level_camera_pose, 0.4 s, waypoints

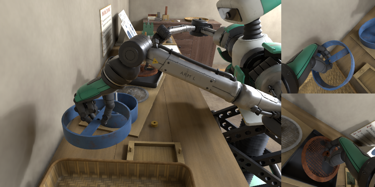R 20 405 1061, 1 100 0, -96 1 28, 15, tips 16 33 124, 23 64 125, 6 61 124, -11 43 56, -22 41 51. L -104 303 421, -1 100 0, 96 1 -27, 19, tips 15 -30 124, 24 -64 125, 6 -64 124, -10 -43 56, -22 -42 51. Base. Camera 486, 1 48 88, 100 -2 0
R505601515501600500404501528015t500500500i500500500m500500500r500500500l500500500 L474576355499600500596501473019t500500500i500500500m500500500r500500500l500500500 B500500500

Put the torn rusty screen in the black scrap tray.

R505611516500600500404500527001t501517495i498490497m500495497r501499500 L474575355499600500596501473004t501482494i499509497m500510496r500501500
